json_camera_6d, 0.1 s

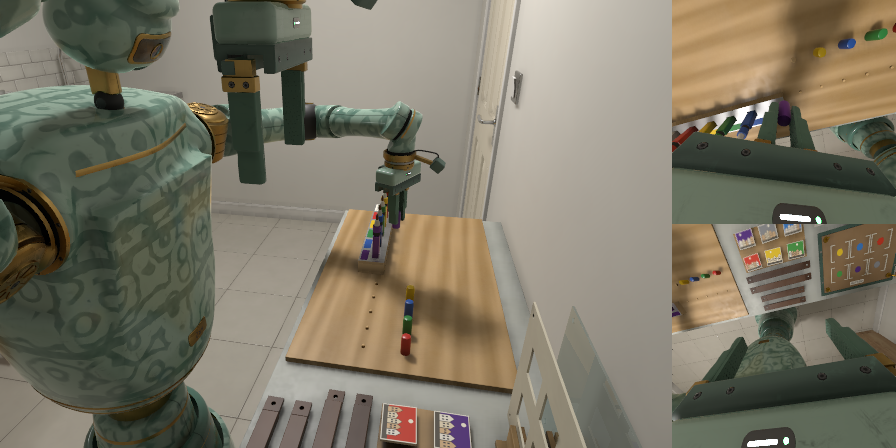R -56 -70 407, 0 90 44, -20 43 -88, 110. L 138 -17 988, 2 90 43, -65 34 -68, 17. Base. Camera 590, -1 -90 -43
{"right": {"position": [-0.056, -0.070, 0.407], "rotation": [0.980, 0.086, -0.180, -0.200, 0.426, -0.882], "gripper": 0.110}, "left": {"position": [0.138, -0.017, 0.988], "rotation": [0.758, 0.267, -0.595, -0.652, 0.336, -0.680], "gripper": 0.017}, "base": [0.000, 0.000, 0.000]}

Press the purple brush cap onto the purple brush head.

{"right": {"position": [-0.056, -0.071, 0.407], "rotation": [0.980, 0.086, -0.181, -0.200, 0.426, -0.882], "gripper": 0.110}, "left": {"position": [0.112, -0.052, 1.005], "rotation": [0.758, 0.274, -0.592, -0.652, 0.333, -0.681], "gripper": 0.009}, "base": [0.000, 0.000, 0.000]}
